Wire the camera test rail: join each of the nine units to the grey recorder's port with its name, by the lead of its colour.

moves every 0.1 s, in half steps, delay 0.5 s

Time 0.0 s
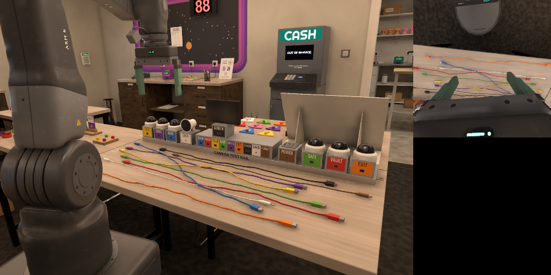C517 R467527452500600500407500538110e435439370

hold
R494500505502500499500
R488502513507500498500
R473506528514500496500
R458510544521500492500
R440514555526500489500
R426516562526500489500
R416516559526500489500
R411518555528500491500
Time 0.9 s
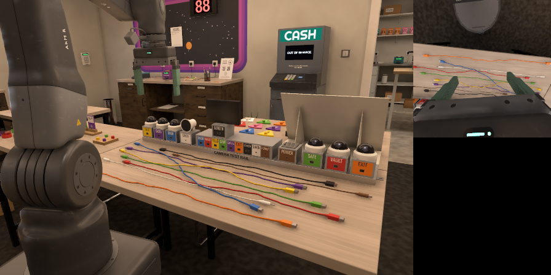C517 R464528455502600505407500538110e435439369

R410518544528500491500
R408516536528500490500
R417514528528500490500
R430510519526500491500
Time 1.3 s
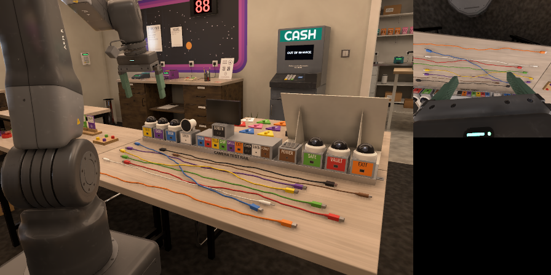C517 R449531467510597523407501538110e433439369

R449508512521500494500
R467504507516500496500
R482502503509498498500
hold
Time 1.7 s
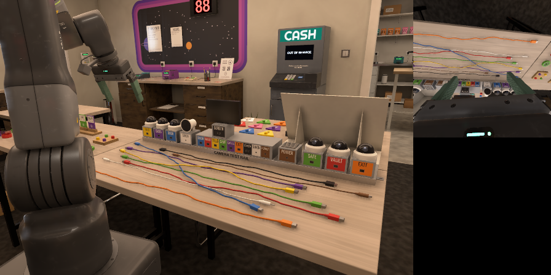C517 R430535476518589541408501538110e431440371

hold
hold
hold
hold
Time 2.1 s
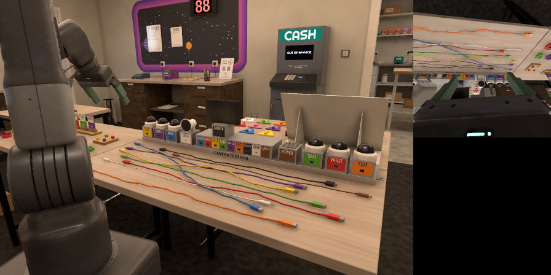C517 R422536478521583551408500538110e430440372

R502498499
hold
R502500499
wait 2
B501501499
B508505494
B520512485
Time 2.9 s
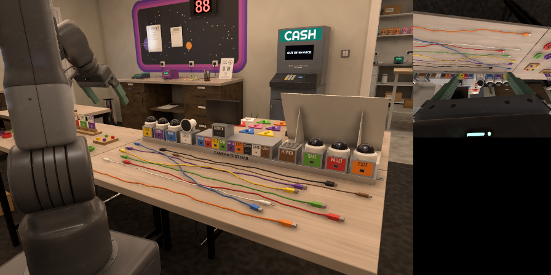C517 R422536478521583552407500538110e430440372

B533519476
B544525469
B550528465
B551529463
B547527465
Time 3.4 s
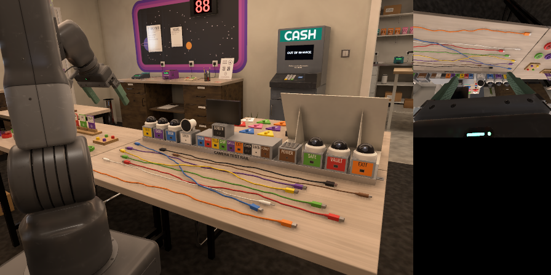C517 R423536479522583552408500539110e430440376

R501498496 B540523470
B530517478
B517510487
hold
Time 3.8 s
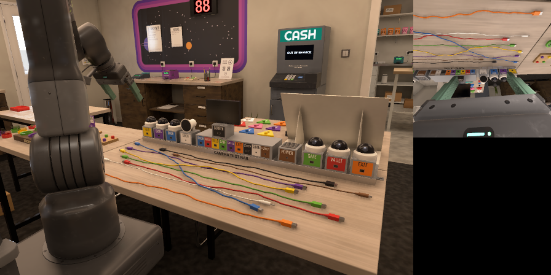C517 R433536502526583549412500547110e430440399

hold
hold
hold
hold
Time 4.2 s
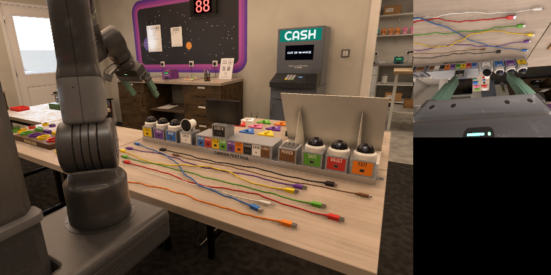C517 R443537519530583546416500554110e431440414

hold
hold
hold
R501504498
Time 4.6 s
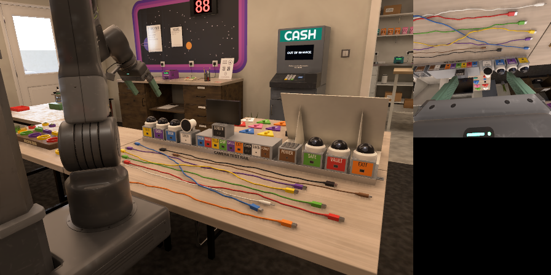C517 R443536519530583547416500555110e431440414

R501514498e500516500
R500528500e500530500
R502538501e500540500
R502546499e499542502
R501552498e499544504
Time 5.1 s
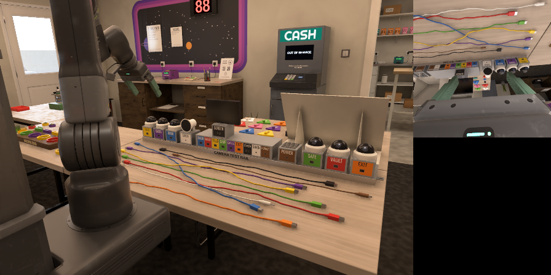C517 R443536519530583547416500555110e431440414

R501550498e499544504
R500544500e499542502
R500540500e500542500
R500540500e500542500
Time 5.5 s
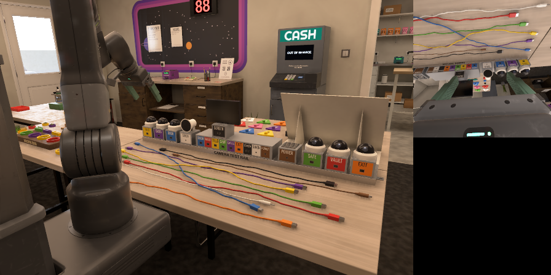C517 R443543519530583547416500555110e431447415

R501538498e501542498
R501538498e501542498
R500540500e500542500
R502542501e500542500
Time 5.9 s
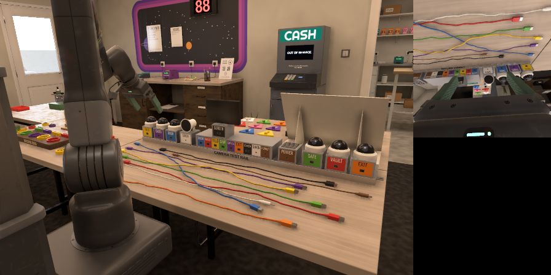C517 R443554519530583547416500555110e431456415

R502540499e500542500
R501538498e501540498
R501538498e500540500
R500538500e500540500
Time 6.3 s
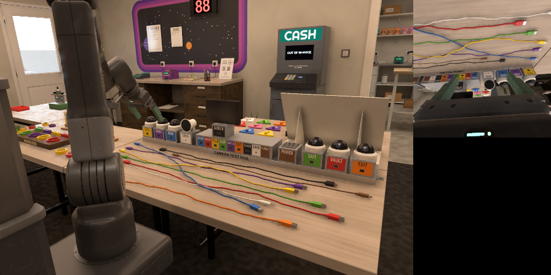C517 R443562519530583547416500555110e431465415

R500540500e500542500
R501540498e501542498
R501532498e502542494
R501520498e502532492
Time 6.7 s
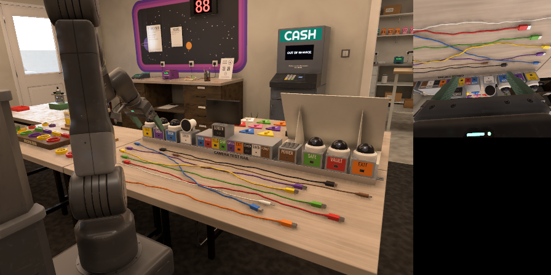C517 R443571519530583547416500555110e431474415

Re501516496
hold
R502502501
hold
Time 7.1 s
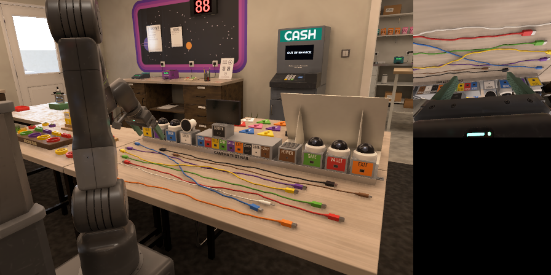C517 R443580519530583547416500555110e431483415

hold
R503502505500492500460
R505504512500480500460
R512506524498464501460
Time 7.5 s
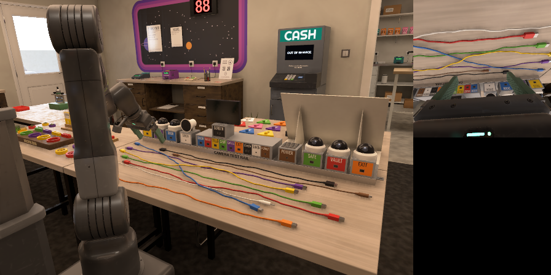C517 R443581519530583547416500555110e431485414

R517510534498452501500
R523512542498448501460
R524514545498448499460
R525514549498446499460
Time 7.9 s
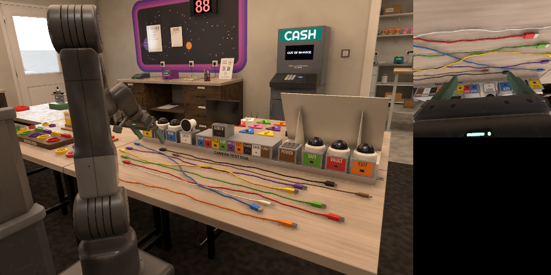C517 R444582520528583548414500551110e431485414

R525514549498446499460
R525514549498444499463
R526514547498444499500
R526516547498444499500
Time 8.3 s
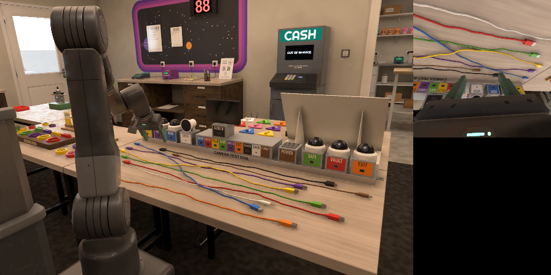C517 R448584528510584553402500519070e433486421

R524518545498444499500
R526524541499444498500
R524530538501444498500
R518538530500446500500
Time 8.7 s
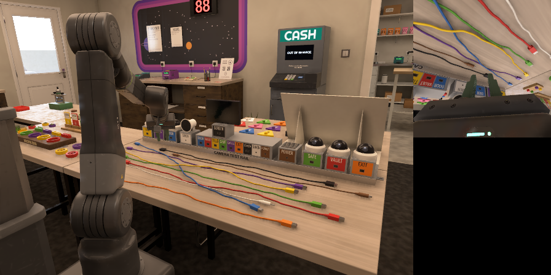C517 R453587538489585551402500479020e437489434

R514544523499448498500
R509544511499460498500
R503538503500474500500
R501526498500486500500
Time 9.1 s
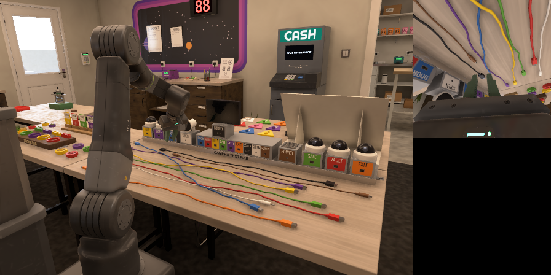C517 R459592548470586541419500442020e445496451

R501516498
R500506500
hold
hold
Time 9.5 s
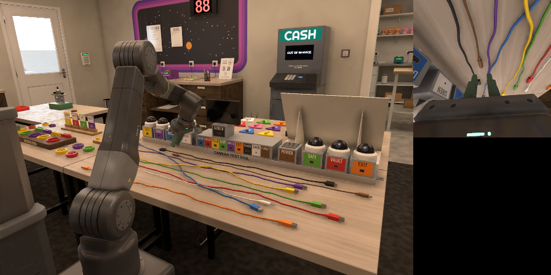C517 R461601553459587529442499418020e450504463

hold
hold
hold
R499498496
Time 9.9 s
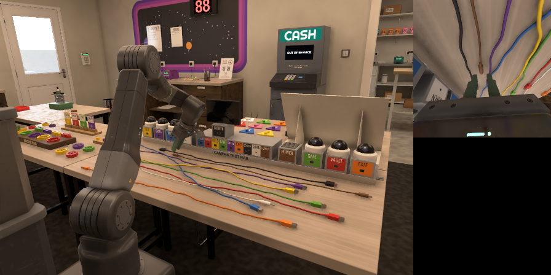C517 R461605553458587527446499416020e451505465

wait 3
R500508500
R499520502
R498526499
R498524499
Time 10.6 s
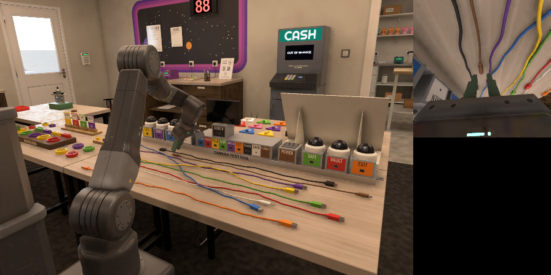C517 R461605553458587527445499416020e451505465

R499516498
R501510498
R501504498
hold
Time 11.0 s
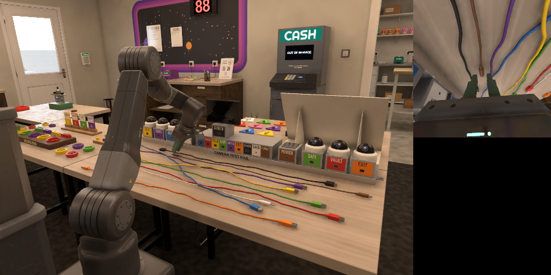C517 R461608553458587527445499416020e451506466

hold
R501498498500502500479
hold
hold
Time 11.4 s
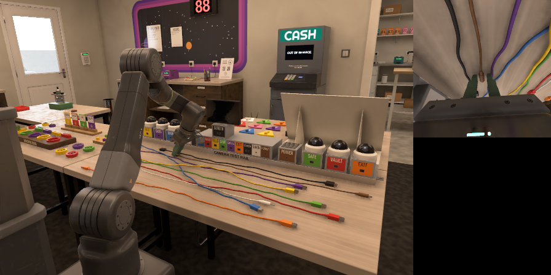C517 R461611553458587527445499416020e452507468

hold
hold
hold
hold
hold
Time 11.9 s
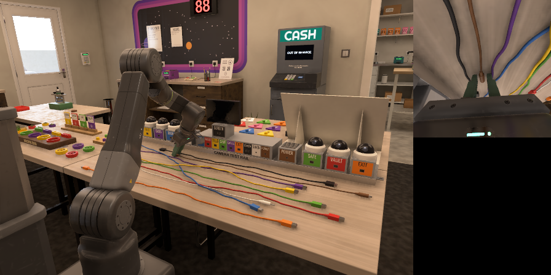C517 R461611553458587527445499417020e452507468

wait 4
R499486498
R501470496
R513446491502504499500
R530428484502514501500
R558432465500530500500
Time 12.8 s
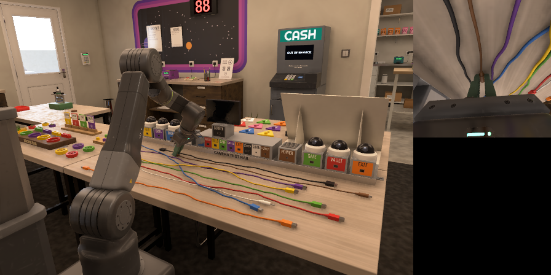C517 R461611553458587527445499417010e452507468

R586452448500544500500
R603474441500552500500
R608488438500556500500
R608496438498558499500
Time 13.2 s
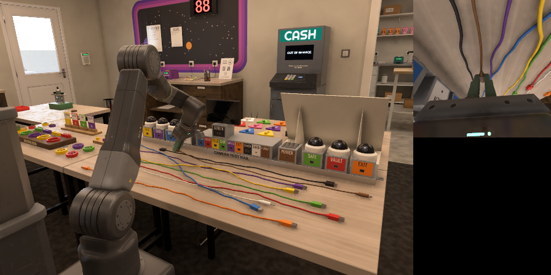C517 R464601551459586530441500419010e451503462

R608496436498558499500
R609498434501558498500
R609496434501558498500
R609496434499558498500
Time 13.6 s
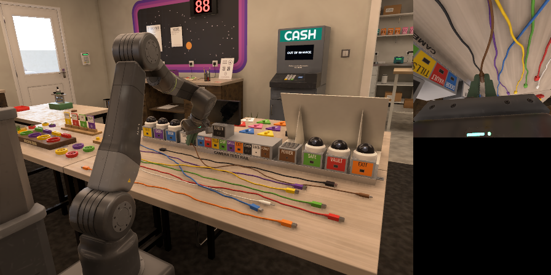C517 R484594540472586542416500446010e454496449

R609496434498558499500
R610498432500558500500
R611500435501556498500
R611506449499554498500
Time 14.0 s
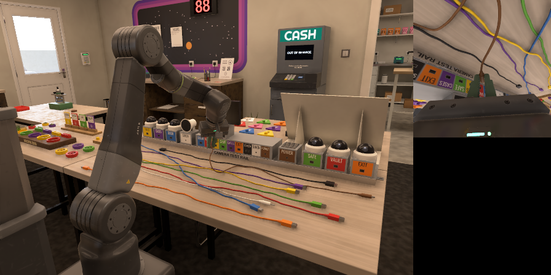C517 R508594526492586550401499486010e457493440

R608516467498550499500
R588526497500538500500
R565530521501524498500
R538524528
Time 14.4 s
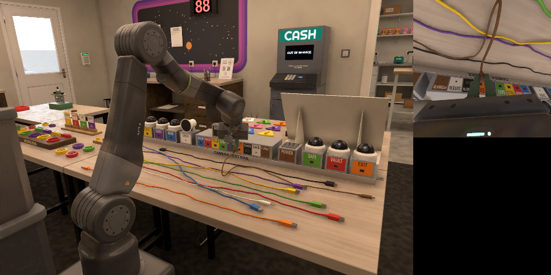C517 R532594512513586548404499528010e461493436

R517514522
R503504509500500500500
hold
hold
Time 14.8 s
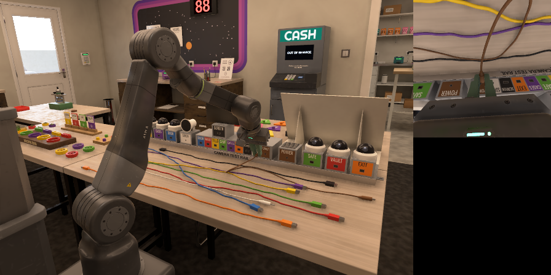C517 R551599510526587542416499554010e470498441

hold
hold
hold
R498498501
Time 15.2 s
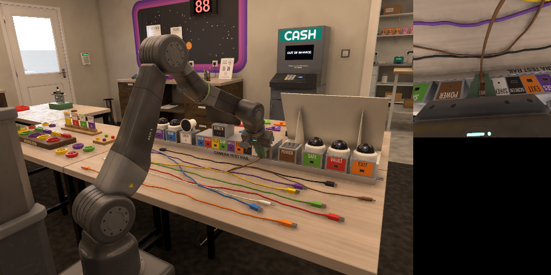C517 R553601512527587542416500555010e472500444

hold
hold
hold
hold
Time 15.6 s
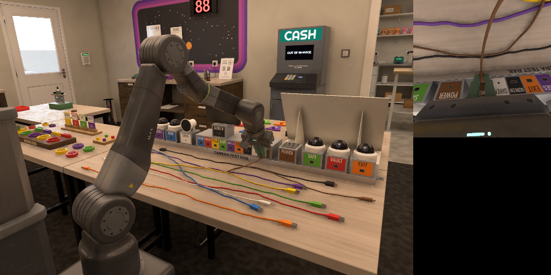C517 R553601513527587542416500555010e472500444

hold
R501500504
R502500507
R503500509
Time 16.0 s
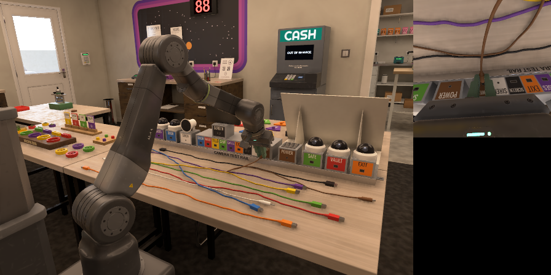C517 R553601513527587542416500555010e472500444

R503498509
R505498510
R506498508
R507498510501502498500
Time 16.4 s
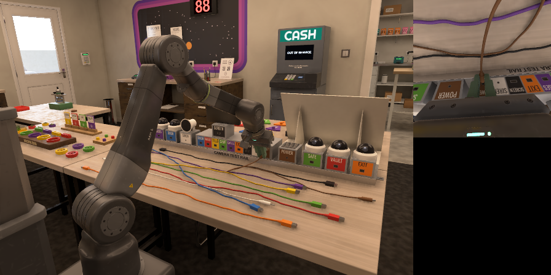C517 R554601514527587542416500555010e473500445

R510498515
R509498517
R509500517
R507500512
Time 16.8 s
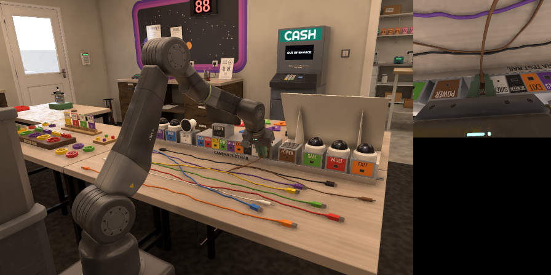C517 R555601515527587541416500555010e474501446

hold
R504498507
R500498500
R499498498
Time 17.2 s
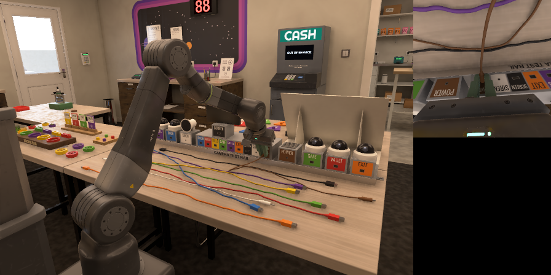C517 R556601517527588540417500555010e474502448

R497498497
R497498497
hold
hold
R497498497500500500510
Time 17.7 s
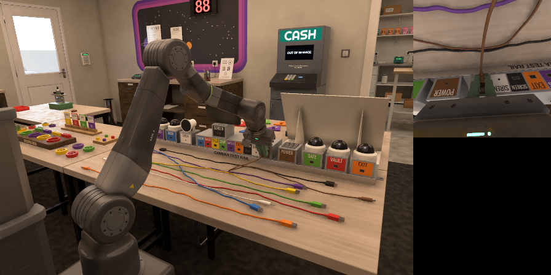C517 R556601517527587541417500555010e474502447

hold
hold
hold
hold
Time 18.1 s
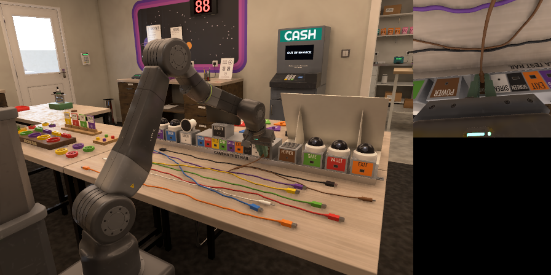C517 R556601517528587542417500556010e474502447

hold
hold
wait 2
R493486494
R485472487500498500500
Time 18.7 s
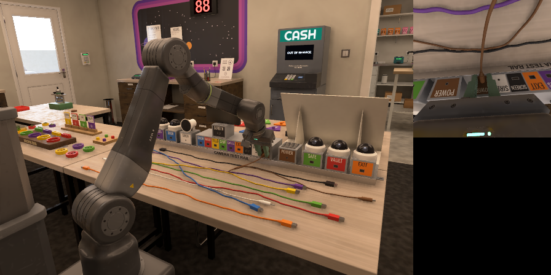C517 R555601516528587541417500556020e474502447

R464452487500496500500
R439442495500490500509
R408452521500476500500
R388472548500464500500
R379490564500456500500
R380498569500450500500
R379500571499448502500
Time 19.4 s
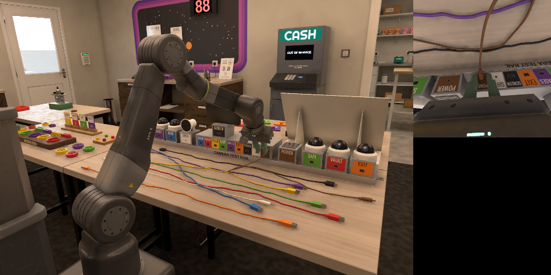C517 R550594515527587542416500554020e467497441

R379500571499450502500
R377500570500450500500
R378502568502448501500
R380502569501448502500
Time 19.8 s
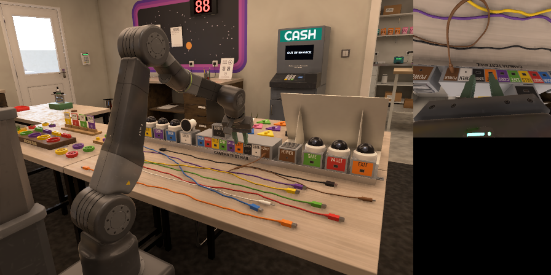C517 R527589525515587548404501529029e458494441

R380500569499450502500
R380500567500450500500
R381500565502450501500
R381500565501450502500
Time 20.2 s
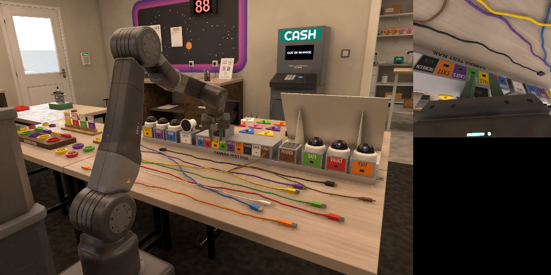C517 R501589541497587549400501492029e453495446

R383504566502450501500
R388518563500450500500
R399532554500452500500
R429550537501460502500
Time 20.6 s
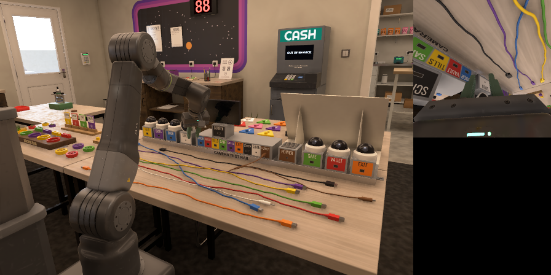C517 R476590555479587544410501456029e449499456

R459560519501470502500
R484550506502482501500
R494530498
R501512496
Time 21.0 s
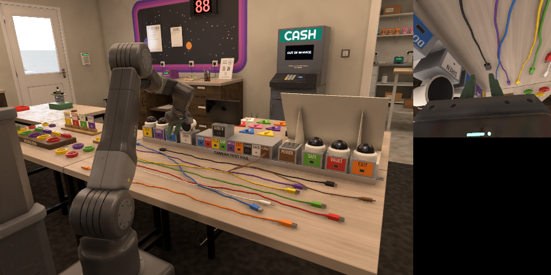C517 R451592569464587533432500426029e444507469

R503504497500500500500
hold
hold
hold
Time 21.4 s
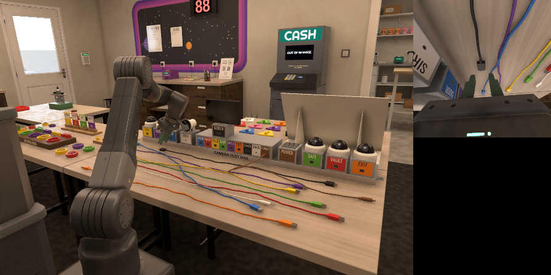C517 R443604574458587526448500415029e443513477

hold
hold
R503498497
hold
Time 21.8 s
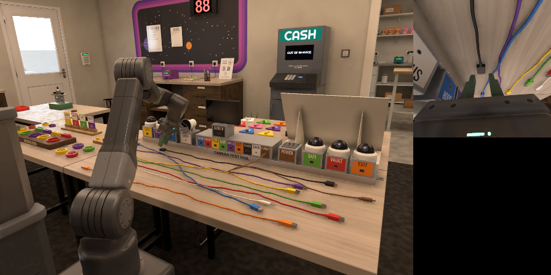C517 R443605573458587526448500415029e443513477

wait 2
R500508500500502500500
R499518502498506499500
R498524501
R498522499500502500500
R501516498
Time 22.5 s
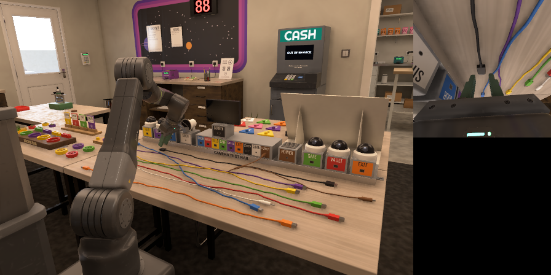C517 R444605573458587526448500415029e443513477

R501510498
R501504498
hold
R501498498500500500471
